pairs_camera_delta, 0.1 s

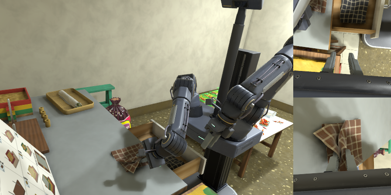R -26 257 876, -55 43 72, -31 -90 30, 16. L 236 182 796, -36 81 46, 78 -2 63, 30. Base. Camera 1390, 7 -92 -39

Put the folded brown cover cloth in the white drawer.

R: position x=+6 y=+3 z=-8 rotation rx=-1.8 ry=+0.3 rz=-1.1 | base forward=+0 left=+0 turn_left=+0.0
